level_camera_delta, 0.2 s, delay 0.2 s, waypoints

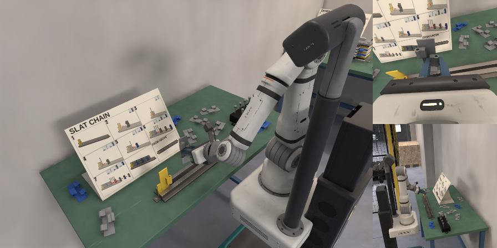R -25 641 725, -57 48 66, 78 8 62, 22. Base. Camera 782, -4 58 81, 100 6 0

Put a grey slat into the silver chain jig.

R485532434519492506478 B500500499
